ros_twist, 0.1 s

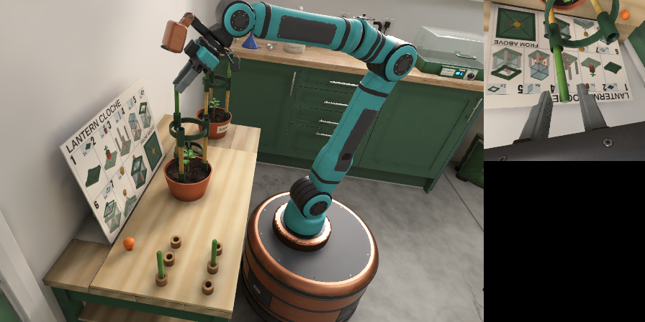R 536 243 348, 56 29 -78, -46 89 1, 32. Camera 282 994 675, 7 -81 -58, -98 -15 10

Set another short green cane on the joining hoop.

twist: {linear: {x: -0.102, y: 0.082, z: -0.014}, angular: {x: 0.01, y: -0.02, z: 0.17}}
gripper: {position: 0.032}
